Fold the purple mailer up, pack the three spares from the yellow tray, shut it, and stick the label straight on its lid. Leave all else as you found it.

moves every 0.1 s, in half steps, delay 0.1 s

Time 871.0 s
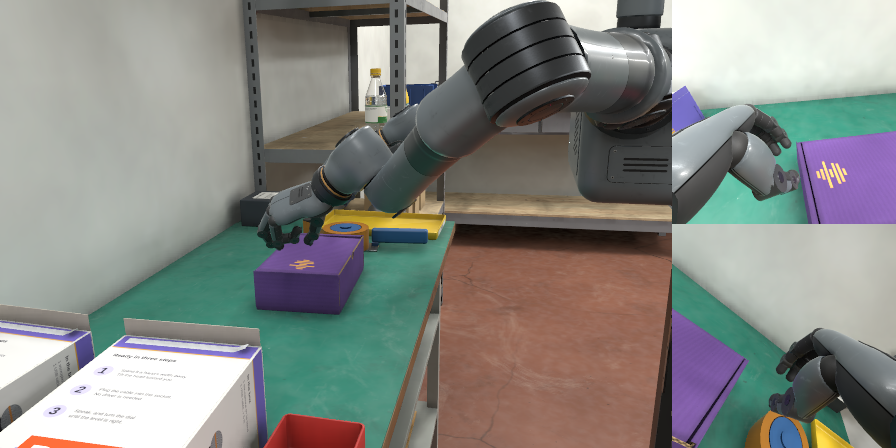C516 R496576574469595508408468523028t517525623i526569624m506569625r487540566e604522621 L479577495496586551600505500031t517475622i526428624m506428624r487459566e540507392

R483492597501502506500
R483494597 Li500499500
R482494599501500503500e517480504
R482496599501502506500e512484503
R483496597501502506500
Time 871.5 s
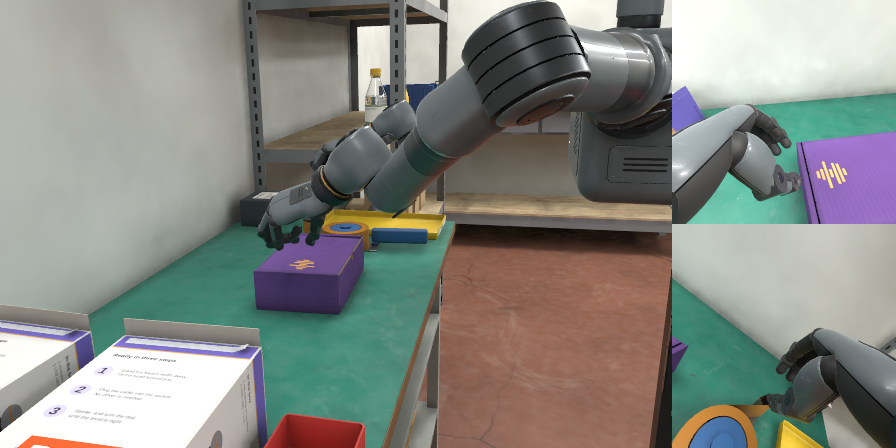C516 R491574601466594508409465523028t517525623i526569624m506569625r487540566e612517622 L479577495496586551600505500035t517479623i526427625m506427625r487460566e540507392

R485496595502500504500
R483494597502500504500
R483496597501502506500
R483494597501502506500
R483494597
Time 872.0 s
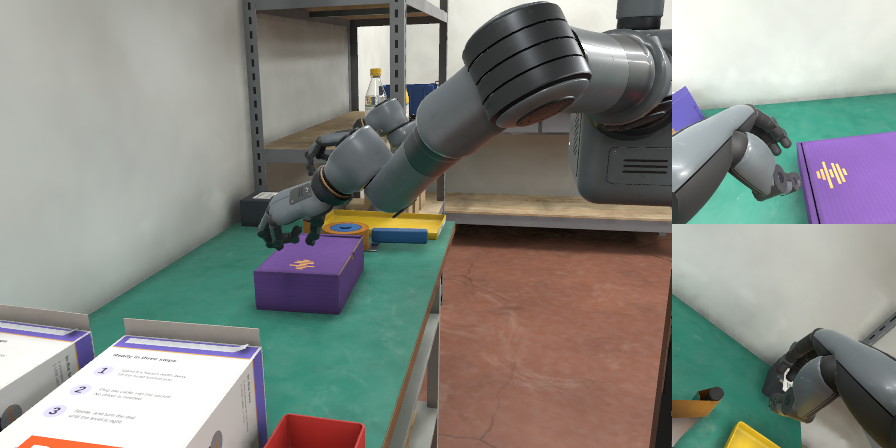C516 R486573627462592510411461523028t517525623i526569624m506569625r487540566e613516623 L479577495496586551600505500035t517479623i526427625m506427625r487460566e540507392

R482492596502500504500
R483490590501502506500
R491492557
R497496519
R499498502502500501500
